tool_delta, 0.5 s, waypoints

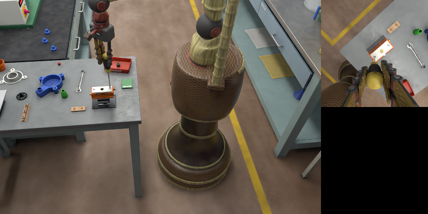R -225 853 1052, -2 100 -1, -85 -1 53, 31. Base. Camera 1974, 1 74 67, 100 -2 0

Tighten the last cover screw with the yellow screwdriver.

R498497492501500432469 B500500500
